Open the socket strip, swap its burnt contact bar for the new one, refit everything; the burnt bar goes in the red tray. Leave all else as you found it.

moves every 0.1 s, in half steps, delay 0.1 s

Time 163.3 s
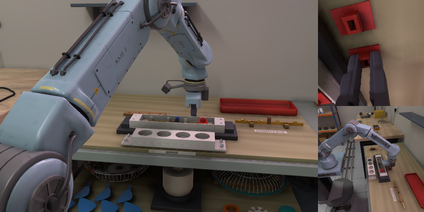C519 R530587472500600501515499599011e497501406

R500500500500500500510
R500500500500500500508
hold
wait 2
R502498501
R502488501
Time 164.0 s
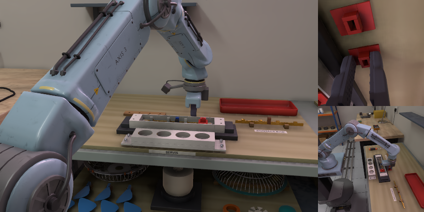C519 R530587472500600501515499599020e497501406

R500470500
R504454486
R510444464
R516452442
R518474427
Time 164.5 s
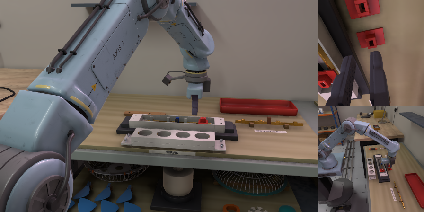C519 R532576467500600501515499599020e496492400

R516494430
R512502449
R506506471
R504504486
hold
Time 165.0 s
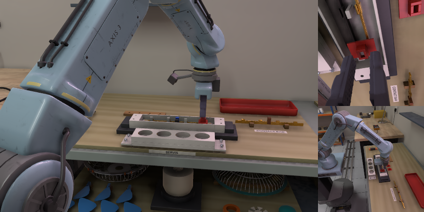C519 R535575453500600501515499599020e497486392

hold
hold
R500508500
R500516500
R500520500
R498516499
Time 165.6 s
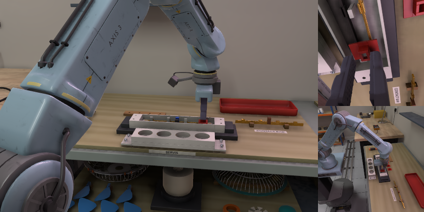C519 R535578453500600501515499599020e497487393

R499508497
R499502497
hold
hold
R500500500499500502480
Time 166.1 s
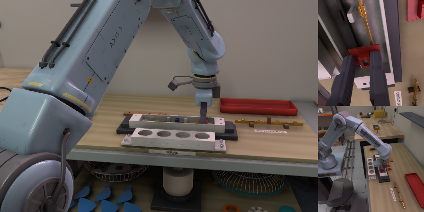C519 R535579452500600501515499599020e497487394

hold
R500502500500500500500
R500500500
hold
hold
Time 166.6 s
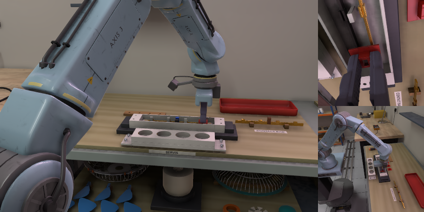C519 R535579452500600500515500599012e497487394

R500498500
R502480501
R504462509e501492491
R516470544e511520516
R529496580e522558546
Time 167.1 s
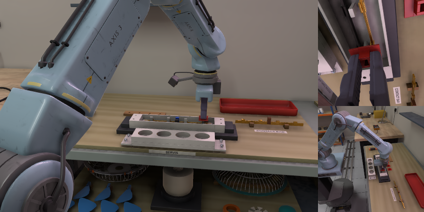C519 R535575453500600500515500599011e497486393

R529534585
R522558562
R512560535
R504550514
R501528503
